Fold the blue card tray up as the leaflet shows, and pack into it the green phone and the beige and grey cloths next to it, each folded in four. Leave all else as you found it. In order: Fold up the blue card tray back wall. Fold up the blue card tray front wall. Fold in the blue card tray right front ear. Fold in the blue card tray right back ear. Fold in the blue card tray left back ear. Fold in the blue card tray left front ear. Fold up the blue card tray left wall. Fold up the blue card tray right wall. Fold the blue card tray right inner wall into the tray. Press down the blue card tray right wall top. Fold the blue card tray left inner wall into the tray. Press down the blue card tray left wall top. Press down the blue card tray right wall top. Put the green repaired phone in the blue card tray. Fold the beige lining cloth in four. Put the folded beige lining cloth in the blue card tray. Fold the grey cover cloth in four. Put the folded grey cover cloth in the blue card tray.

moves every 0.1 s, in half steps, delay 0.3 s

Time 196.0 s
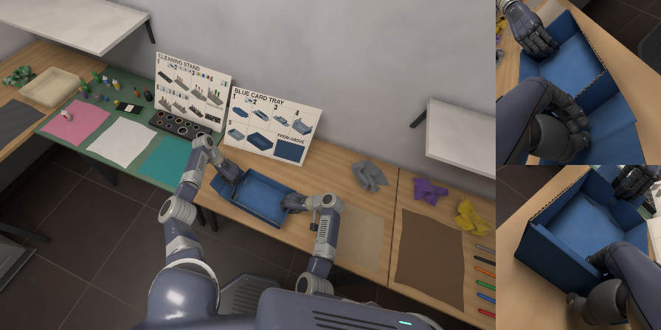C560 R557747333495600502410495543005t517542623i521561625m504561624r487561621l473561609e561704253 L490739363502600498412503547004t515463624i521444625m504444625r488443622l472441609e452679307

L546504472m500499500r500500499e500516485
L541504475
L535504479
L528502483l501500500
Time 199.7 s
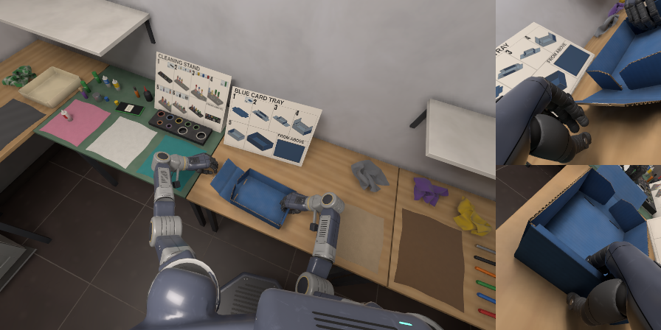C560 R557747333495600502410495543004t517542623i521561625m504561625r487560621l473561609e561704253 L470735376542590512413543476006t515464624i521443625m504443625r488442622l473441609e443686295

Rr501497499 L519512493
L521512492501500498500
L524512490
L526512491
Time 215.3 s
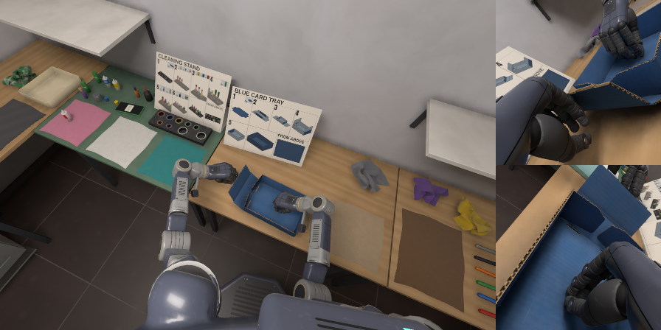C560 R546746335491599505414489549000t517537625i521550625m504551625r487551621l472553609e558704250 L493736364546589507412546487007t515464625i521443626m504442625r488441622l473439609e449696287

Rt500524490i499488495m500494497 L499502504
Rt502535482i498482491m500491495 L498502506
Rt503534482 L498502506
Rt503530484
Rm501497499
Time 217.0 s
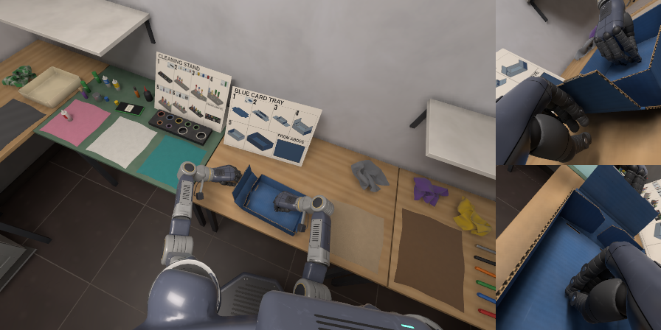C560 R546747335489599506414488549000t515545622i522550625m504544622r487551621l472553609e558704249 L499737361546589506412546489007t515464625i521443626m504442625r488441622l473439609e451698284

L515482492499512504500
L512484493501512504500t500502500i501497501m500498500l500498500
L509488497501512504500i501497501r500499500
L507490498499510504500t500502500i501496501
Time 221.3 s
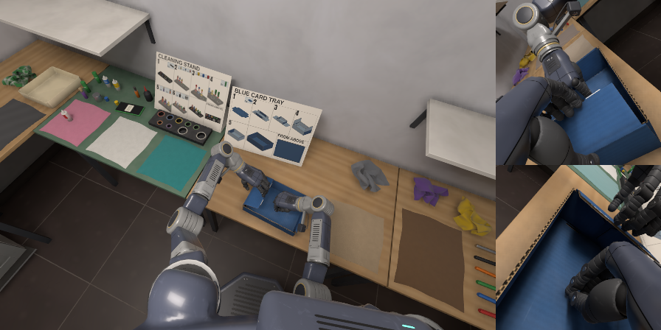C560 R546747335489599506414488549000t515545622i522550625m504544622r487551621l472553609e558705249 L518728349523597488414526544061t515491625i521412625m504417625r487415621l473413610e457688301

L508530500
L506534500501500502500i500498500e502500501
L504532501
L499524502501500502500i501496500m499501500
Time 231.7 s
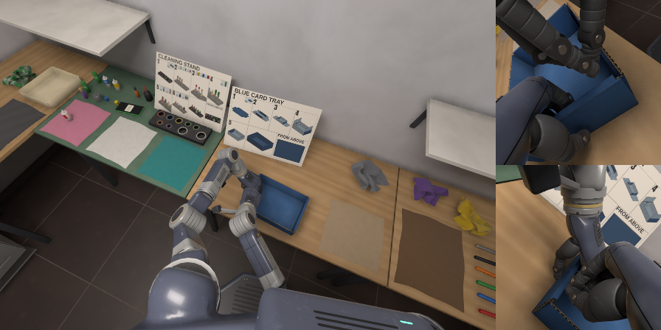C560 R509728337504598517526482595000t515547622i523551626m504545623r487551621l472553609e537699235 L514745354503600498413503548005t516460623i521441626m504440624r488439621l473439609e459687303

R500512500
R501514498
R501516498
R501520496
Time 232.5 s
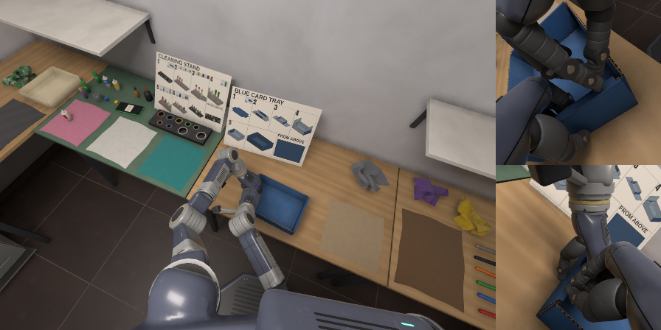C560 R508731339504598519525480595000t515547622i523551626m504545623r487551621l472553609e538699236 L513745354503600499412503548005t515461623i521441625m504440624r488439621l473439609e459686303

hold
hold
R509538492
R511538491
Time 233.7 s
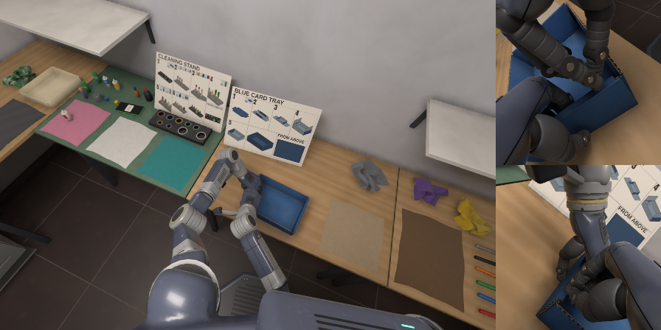C560 R509731338502598521525479594000t515547622i523551626m504545623r487551621l472553609e540700235 L514746353503600498413503548005t516461623i521442625m504441624r488439621l473439609e460686303

R513546491
hold
hold
L500500500t501495498i500505498m500502499
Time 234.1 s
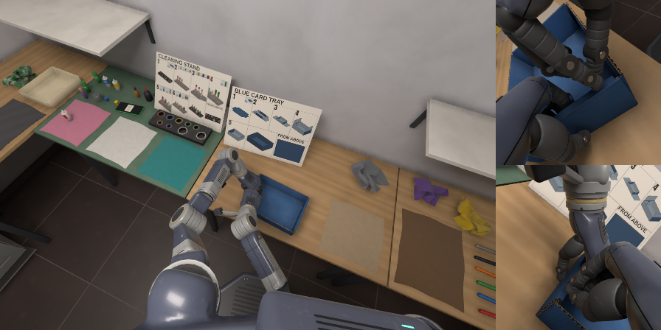C560 R509731338502598521525479594000t515548622i523552626m504545623r487551621l472553609e540700235 L514746353503600498413503548005t516461623i521442625m504441624r488439621l473439609e460686303

L501500498500498500500t500501500i500501500m500501500
Lt500502500i500498500m500498500r500498500l500498500
L501498498t501500500i500499500m500499500r500499500l500499500
L502488499t500501500i500498500m500498500r500497500l500497500
L504474501t500499500i500499500r500499500l500499500
L503458505499498498500t500511501i500490500m500490501r500491500l500491500
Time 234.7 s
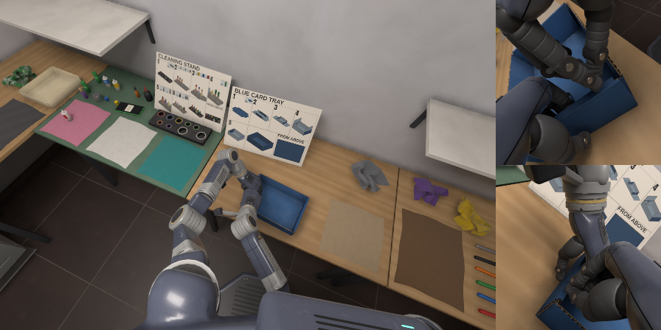C560 R509731338502598522525479594000t515548622i523552626m504545623r487551621l472553609e540701235 L514746353503600499412503548009t515463623i521440626m504439624r488438621l473438609e459687302

L504448507497496495500t500519500i500486500m500485501r500489501l500488500
L502444509495494494500t500519500m500489501r500489501l500488500
L498444508495492494500t499510500l500493500e485488508
L498456508497494495500m500499500e484488506
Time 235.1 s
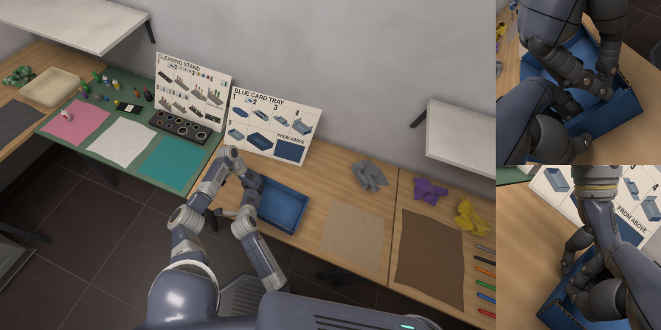C560 R509731338502598522525479594000t515548622i523552626m504545623r487551621l472553609e540701235 L514737354505600498411505546026t516472624i521432626m504431625r488430621l472430609e458686303

L496472507497496495500t500499500
L499486504t500499500l500499500
hold
hold
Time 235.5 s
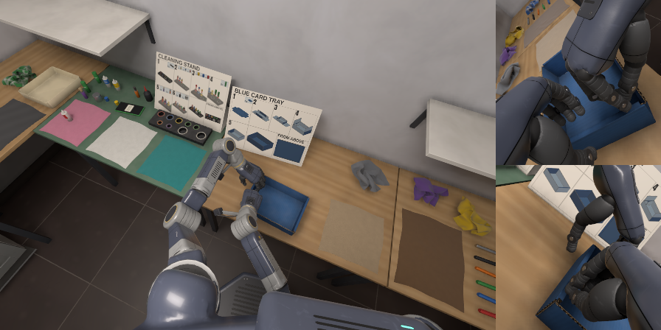C560 R509731338502598522525479594000t515548622i523552626m504545623r487551621l472553609e540701235 L514728355508600496410509542043t515483624i521425626m504425625r487424622l472423609e455684304

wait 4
L501502502
hold
hold
L502500501
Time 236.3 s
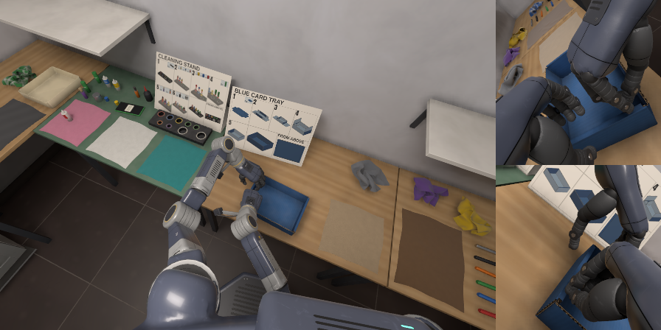C560 R509731338502598522525479594000t515548622i523552626m504545623r487551621l472553609e540701235 L514727355509599495410510542042t515482624i521425626m504425625r487424622l472422609e455683304

hold
R511536493 L497494503500498500500t500501500i500499499m500499500r500499500l500499500
R511520493e489494501 L491484510501492498500
R508504494 L483472514499484498500t500502500i500497500m500498500r500498500l500498500
R504488495 L477464514497478495500
R506478495497498497500 L476462511499472496500t500503500i500497500m500497500r500497500l500497500
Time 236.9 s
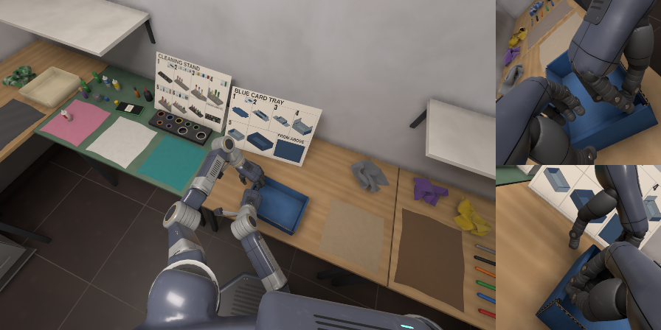C560 R509731338502598521525479594000t515548622i523552626m504546623r487551621l472553609e540701235 L513726355509599495410510541042t515482624i521425625m504425625r487424622l472422609e455683304

R511476493500494500500t504525486 L475470505501466496500
R521482487502488501500 L479480500501464496500t500503500i500497500m500497500r500497500l500497500
R530484482504482499500 L482484499501464496500
R539486481504476499500t503518491i496484493m500498499 L484486499501466496500t500503500i500497500m500497500r500497500l500497500
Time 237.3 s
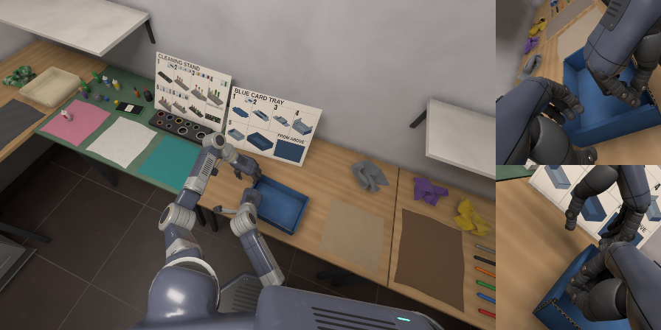C560 R510728337504598517524482595000t515548622i523552626m504546623r487551621l472553609e539700234 L508719360513599497404514523048t515484624i521422625m504422625r487422622l472419609e450686300

R546492480500472500500t504523487i496481491m500496498 L485490500501466496500
R545496482498470499500t503520489i495483492m500497498 L485492500501464498500t500503500i500498500m500497500r500497500l500498500
R544498484498468499500t502506497i495495497m500502500r500502500l500502500 L486492498501464498500
R546500487496468499500t501489503i499505500m500508501r500506500l500506500 L487492496503464497500t500503500i500498500m500497500r500497500l501498500e495522461
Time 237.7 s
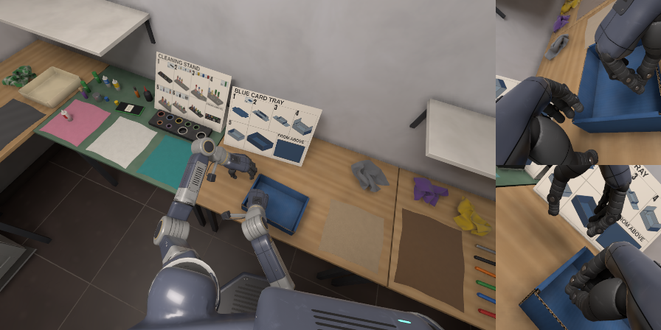C560 R517725334501598520509480598000t516549621i526549625m504546623r487551621l472553609e549705230 L504715360517599502402517496054t515487624i521419625m504419625r487419622l472416609e447691291

R546498487496470499500t501484505i500510502m500508502r500507500 L489492497503464497500m500498500r500498500
R546498487496470499500t501482505i500510501m500510502r500507500l500506500 L489492497501464496500t500503500i500497500m500497500r500497500l500497500
R546498487496470501500m500510503l500504500 L487492496501466498500l500498500
R546500487496470501500t500482504i499505499m500510502r500504500l500505500 L487492496501466498500t500503500i499497500m500497500r500497500l500499500
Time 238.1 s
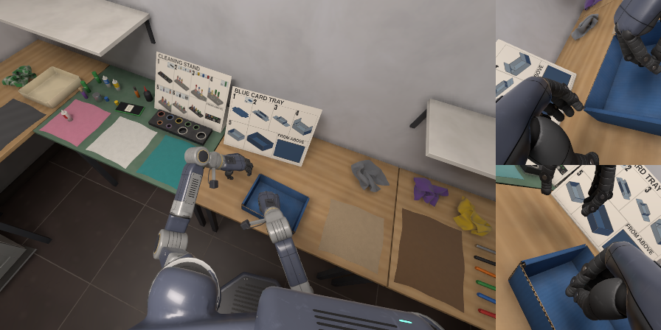C560 R527724331498598518485482597000t514552619i522551625m503549623r487555621l472557609e559709229 L501713360518598508407519469059t515490624i521417625m504416625r487416622l472414609e446697282

R546500485498468499500i499503500m501505501 L486490498501464496500l500499500
R548500485496468499500t500496500i499503500m501504500r500503500l500504500 L484490497501464496500t500503500i500496500m500497500r500497500l500497499
R550502486494470498500l500502500 L482488499502464499500
R550502488495470496500t500497500i500503500m500503500r500503500l500503500 L480488498502464499500t500504500i500495500m500496500r500496500l500496499
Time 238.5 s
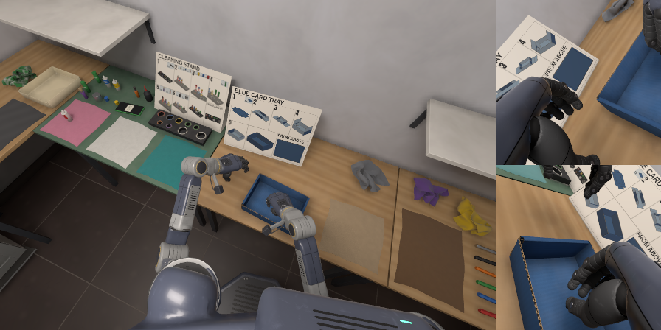C560 R537724328494599514463485592011t515534624i522560625m504560625r487561621l473563609e565710229 L498712360517598513419522445065t515493624i521414625m504413625r487413622l472411609e449702274

R549500490495470494500e478494531 L477488499502464499500i500497500
R551500490495470494500t500496500i500503500m500503500r500503500l500503500e476492539 L475488499502466499500t500506500i500495500m500495500r500495500l500494498
R553502489495470494500e483490543 L475488499502466499500r500496500
R557504490495470494500t500497500i500503500m500503500r500503500l500503500 L473486498502464501500t500507500i500494500m500494500r500494500l500495498
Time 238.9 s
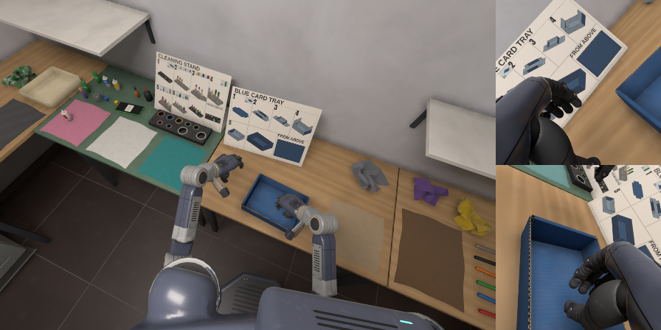C560 R548724325494599509442489581018t515531624i521563625m504564625r487564621l473566609e563709234 L493709361515597519439524425072t515496624i521409625m504410625r487409622l472408608e453705268

R559504491493468494500 L471484498502464501500
R555506490493470494500t500497500i500503500m500503500r500503500l500503500 L473486498502466501500t501505500i500495500m500494500r500494500l500495498
R551506490495474496500 L475488499502470501500i500497500
R542504492497480497500i500502500 L480492498502476501500t500503500i500497500m500496500r500496500l500497499
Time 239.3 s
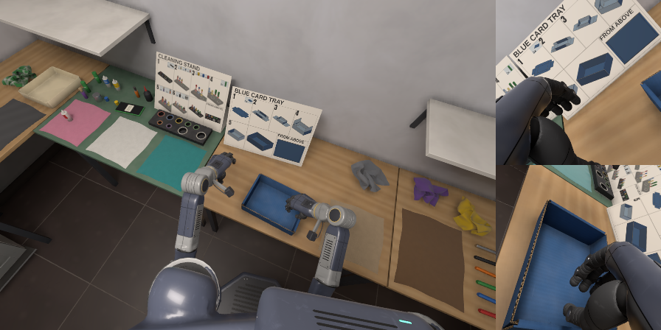C560 R560725323496600505425494566025t515527624i521566625m504567625r487567621l473569609e560707244 L487706361510597524461526411085t514503624i521403625m504404625r487403622l472403606e457707264

R531502495497486497500 L486492498502482501500t500502500
R518500495499492498500 L492494498500488500500
R507500496
hold
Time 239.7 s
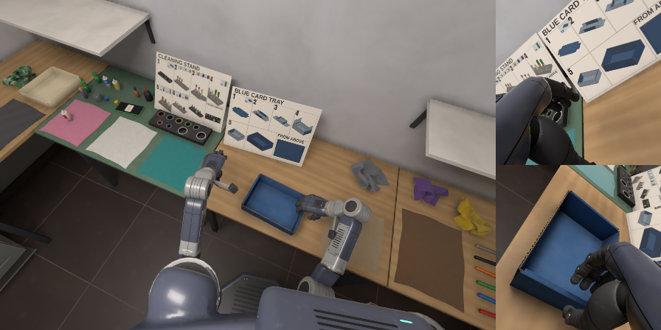C560 R570726322498600501414498551029t515525624i521569625m504569625r487569621l473571609e562705252 L481704361505596527481527406095t515508624i521398625m504399625r487398622l472399604e459708263

R501500498500500500500
hold
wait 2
R498500499 L501498496
L502498494
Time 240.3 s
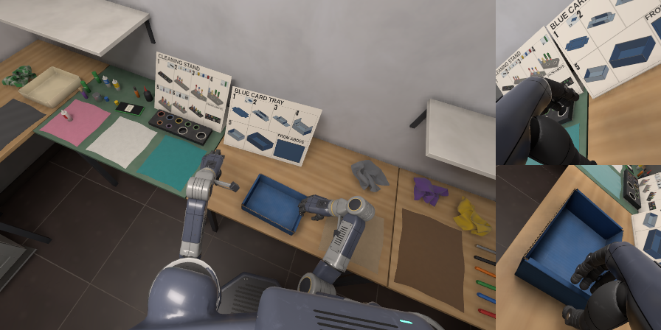C560 R572726321499600500413499549030t515525624i521569625m504569625r487570621l473572609e562705252 L481704361504596527485527405096t515509624i521398625m504398625r487397622l472400605e459708263

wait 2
L501498498
hold
R503508497
R506518495
R506520495
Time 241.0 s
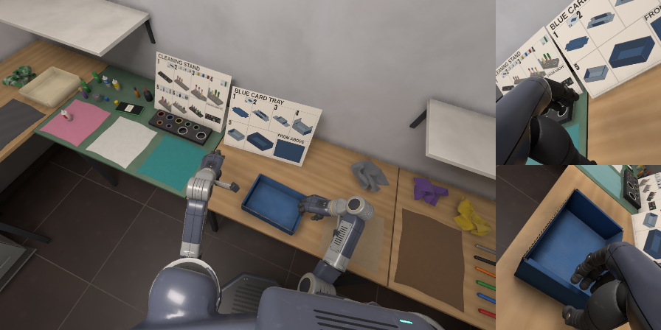C560 R571726322499600500413499549030t515525624i521569625m504569625r487570621l473572609e562705252 L481704361504596527485527405096t515509624i521398625m504398625r487397622l472400605e460708263

R503518497
R501516498
R502516499
R503522497
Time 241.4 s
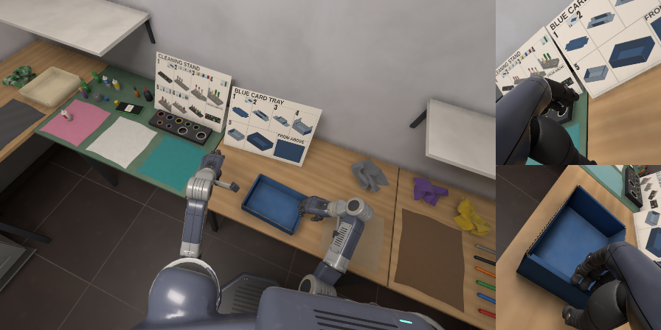C560 R572729321499600500413499549030t515525624i521569625m504569625r487570621l473572609e563705251 L481704361504596527485527405096t515509624i521398625m504398625r487397622l472400605e460708263

R505528497
R505534497i500503501
R506538495i500505502m499503501 L502500501
R506538495495500494500m499505502
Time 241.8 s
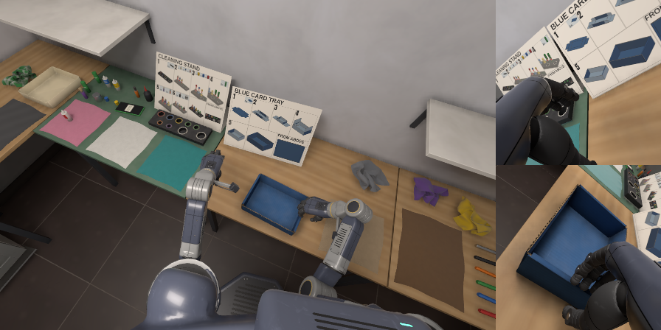C560 R572731322498600502413497549027t515525624i521566624m504567625r487570621l473572609e563706250 L480703361504596527485527405096t515509624i521398625m504398625r487397622l472400605e460708263

Ri500508504m499507503
Ri500510504m499508503
Ri500511504m500509503
Ri500512504m500510503
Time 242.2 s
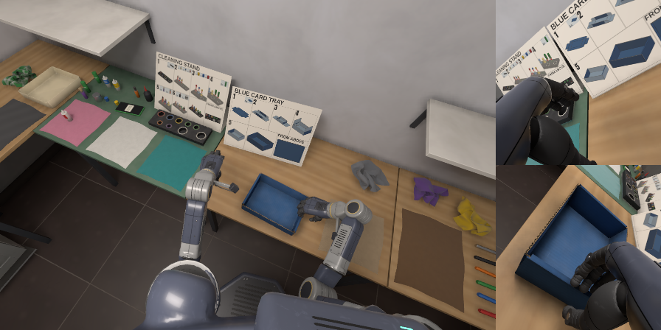C560 R571731322497600502413496549025t515525624i521564623m504565623r487570621l473572609e563706250 L480703360504596527485527405096t515509624i521398625m504398625r487397622l472400605e460708263

Ri500512504m500510503
Ri500512504
R507542496i500512504m499509503
R505546497i500512504m499509503
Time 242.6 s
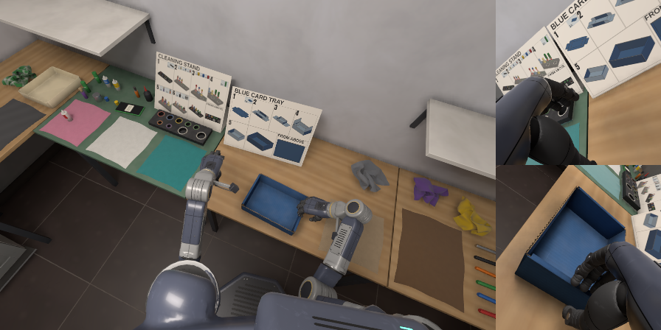C560 R571731322496600502413496549027t515525624i521566623m504567624r487570621l473572609e563706250 L480703360504596527485527405096t515509624i521398625m504398625r487397622l472400605e460708263

R503548497
R503552497m500509504
R505552497
Ri500516504m500510504
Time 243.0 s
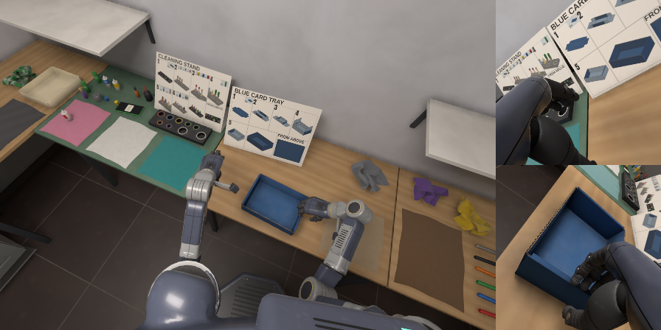C560 R571731322496600503413495549028t515525624i521566624m504568624r487570621l473572609e563706250 L480703360504596527485527405096t515509624i521398625m504398625r487397622l472400605e460708263

hold
Ri500518503
Ri500519503
Ri499520502m500510503
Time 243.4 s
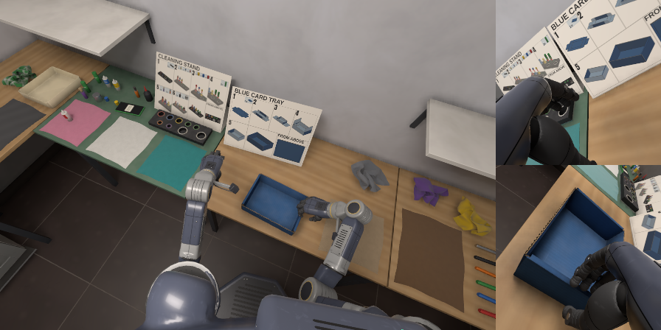C560 R571731322495600503413494549027t515525624i521564625m504568625r487570621l473572609e563706250 L480703360504596527485527405096t515509624i521398625m504398625r487397622l472400605e460708263

hold
Ri499521502m500510503
Ri499521502
R505544497i499522503e495504488
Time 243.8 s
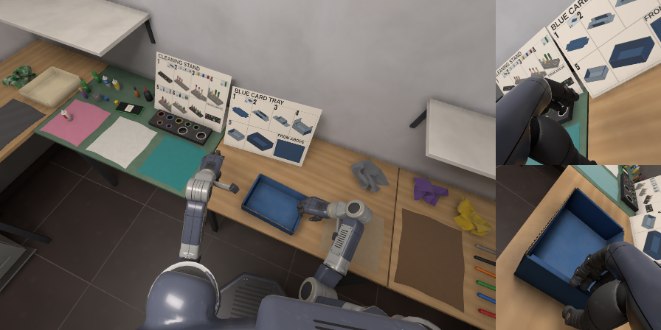C560 R571731322495600503413494548027t515525624i521565625m504569625r487570621l473572609e563706250 L480703360504596527485527405096t515509624i521398625m504398625r487397622l472400605e460708263

R505528497
R503512497
R501498498m500505503
R501484498497498495500t500499500i500504499r500501500l500501500
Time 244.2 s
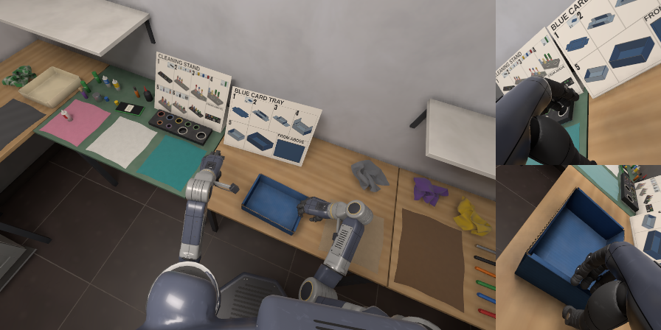C560 R572731321496600503413495548030t515525624i521568625m504572625r487570621l473572609e562706251 L480703360504596527485527405096t515509624i521398625m504398625r487397622l472400605e459708263

R504474495499492498500i501487499m499503502
R508470494501488502500t501505499i501509499m500494498r500509500l500509500
R512468495503484505500t501499500i501508499m500494497r500501500l500501500
R513466498503482505500i500501498m500495497e518488530
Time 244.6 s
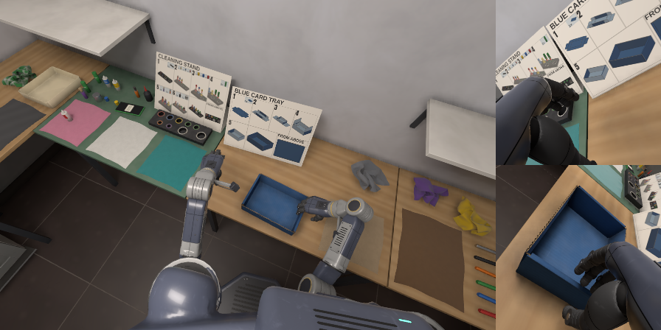C560 R572728322498600500412498547042t514524624i520584627m504577629r487570621l473572609e562705253 L480704361504596527485527405096t515509624i521398625m504398625r487397622l472400605e459708263

R512464502503484505500t500495501i500496499m500499499r500497500l500497500e554500516
R512470502501484504500i500491499e584510500
R509476497501484504500i500488500e587508495
R508478494502484507500t500507499i500496500m500498499e577502494
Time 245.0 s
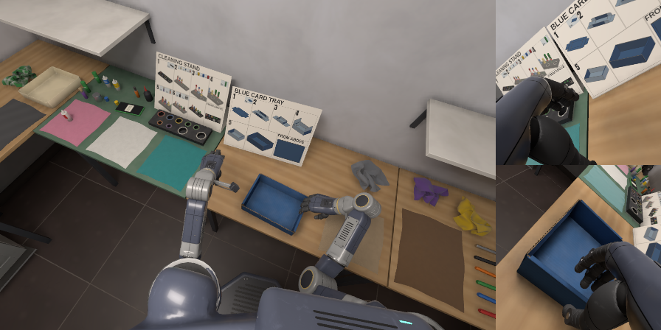C560 R575721322495600502407494536039t515524624i521585626m504571626r487572621l473574609e568703258 L480703361504596527485527405096t515509624i521398625m504398625r487397622l472400605e459708263

R507478496502484507500t500500499m500500499e569496500
R511472497503496505500t500498500i500497500m500501500r500501500l500501500e550494500
R516460496503516505500e526498497
R517452499504530507500i500496500m500502501r500502500e512500495
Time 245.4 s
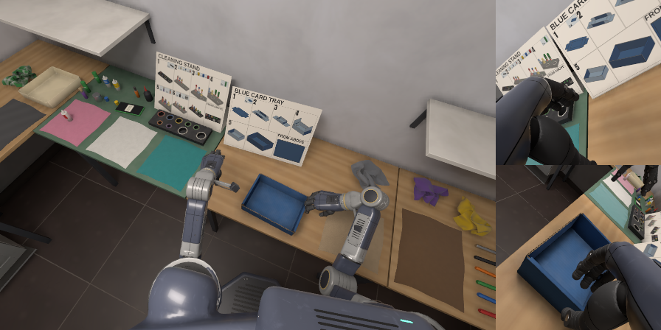C560 R576716321491600502404491526036t515523625i521575626m504571626r487572621l473574609e582704257 L481703361504596527484527405096t515509624i521398625m504398625r487397622l472400605e460708263

R516452501504536507500t500498500m500501500l500501500
R516454501504536507500m500502500
R517458499503538505500
R515460498503538505500t500499500i500501500r500501500l500501500
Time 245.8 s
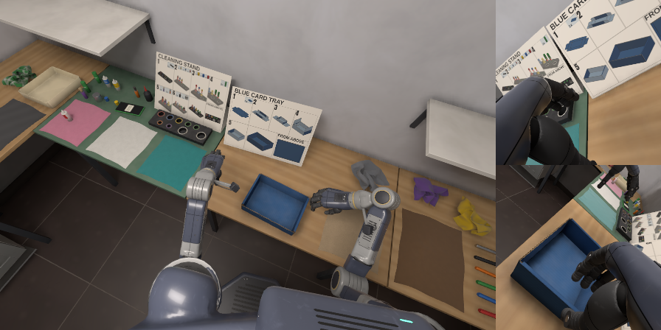C560 R580706321487599506408486537037t515521624i521573626m504572626r487573622l473575609e589704256 L481703361504596527485527405096t515509624i521398625m504398625r487397622l472400605e460708263

R512462502504536507500
R510466501505534506500
R508472502503532505500
R506480502503526505500
